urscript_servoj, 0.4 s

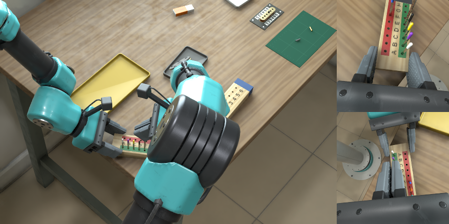R joints -14 48 93 30 57 61, 570 -8 904, -32 63 -71, 89 45 -1, 3. L joints 3 48 114 99 31 15, 551 58 826, 37 -73 -57, -89 -45 -1, 50. Camera -20 -405 2002, 50 28 -82, 55 -83 5
servoj([-0.2425, 0.8402, 1.6191, 0.5186, 1.0017, 1.0593]) # right
rq_move(248) # right
servoj([0.0541, 0.8315, 1.9936, 1.7341, 0.5475, 0.2535]) # left
rq_move(120) # left

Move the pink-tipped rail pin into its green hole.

servoj([-0.2358, 0.8591, 1.6205, 0.5211, 0.9874, 1.0441]) # right
rq_move(254) # right
servoj([0.0546, 0.8317, 1.9938, 1.7357, 0.5487, 0.2504]) # left
rq_move(147) # left
